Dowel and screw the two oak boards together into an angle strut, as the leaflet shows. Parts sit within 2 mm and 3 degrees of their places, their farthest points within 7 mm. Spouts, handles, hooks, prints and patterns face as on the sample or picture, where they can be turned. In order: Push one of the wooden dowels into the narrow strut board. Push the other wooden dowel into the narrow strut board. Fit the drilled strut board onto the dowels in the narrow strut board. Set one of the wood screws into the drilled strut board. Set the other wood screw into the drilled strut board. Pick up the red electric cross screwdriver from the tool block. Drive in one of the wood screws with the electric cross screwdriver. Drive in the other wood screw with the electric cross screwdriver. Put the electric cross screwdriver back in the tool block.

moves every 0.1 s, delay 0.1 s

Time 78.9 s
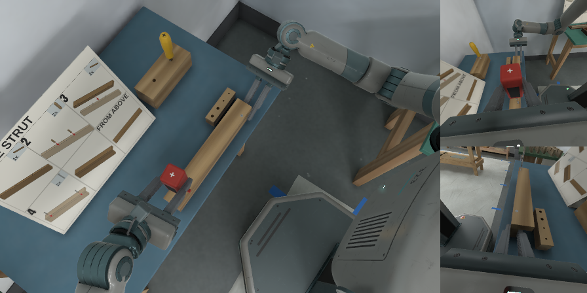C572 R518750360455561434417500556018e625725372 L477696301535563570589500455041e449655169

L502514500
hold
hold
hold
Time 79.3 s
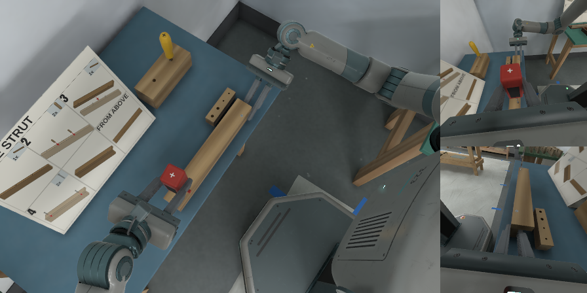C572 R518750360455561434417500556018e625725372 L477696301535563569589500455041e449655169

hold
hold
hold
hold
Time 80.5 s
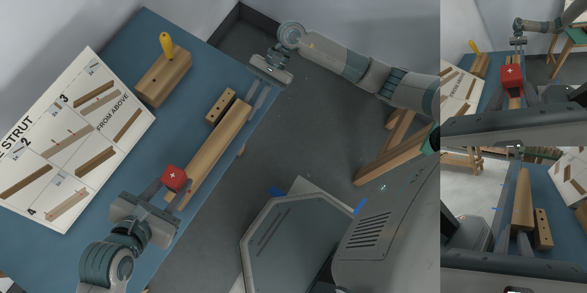C572 R518750360455561434417500556018e625725372 L477697301535563569590500456041e449656169

L502512500
L502512500
L502512500
hold
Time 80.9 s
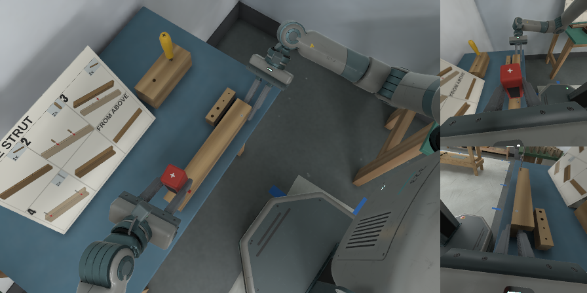C572 R518750360455561434417500556018e625725372 L477698301535563569590500456041e449656169

L502512500
hold
L502512499
hold
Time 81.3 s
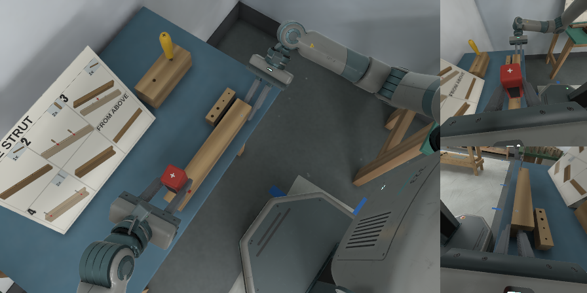C572 R518750360455561434417500556018e625725372 L476698301535563569590500456041e449656169

L502512499
L502512500
hold
L502512500
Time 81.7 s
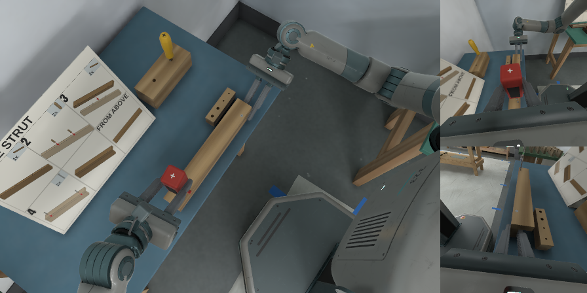C572 R518750360455561434417500556018e625725372 L476698301535563570590500456041e450656169

hold
hold
L502512499
hold
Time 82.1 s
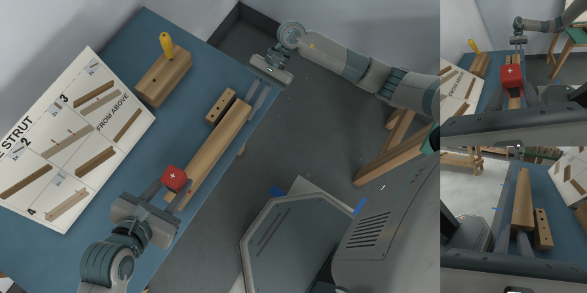C572 R518750360455561434417500556018e625725372 L476699301535563569590500456041e450656169

hold
L502512500
hold
L502512500
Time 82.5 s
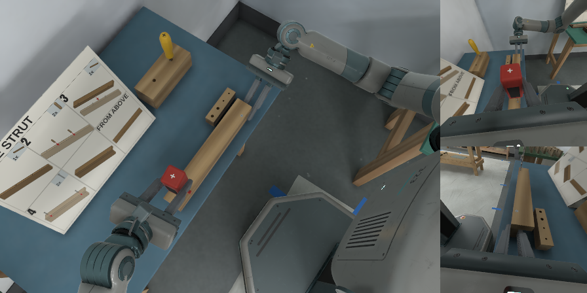C572 R518750360455560434417500556018e625725372 L476699301534563570590500456041e450656169

hold
hold
L502512499
hold
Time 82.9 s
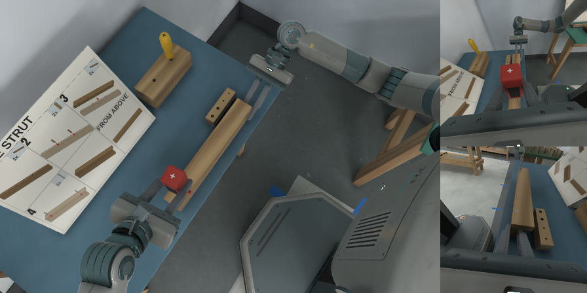C572 R518750360455560434417500556018e625725372 L476699301534563569590499456041e450656169

L502512499
hold
L502512500
L502512500
